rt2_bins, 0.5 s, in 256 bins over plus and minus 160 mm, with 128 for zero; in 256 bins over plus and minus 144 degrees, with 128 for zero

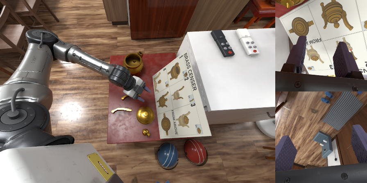R 305 -456 468, 0 0 -100, 0 -100 0, 94. L 379 164 178, 29 -60 -75, 95 15 26, 48. Base. Head 44 68. Camera 201 40 743, 27 26 -93, 69 -72 0

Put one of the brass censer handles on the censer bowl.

0 128 128 128 128 128 128 0 123 152 104 123 131 139 145 128 128 128 128 128
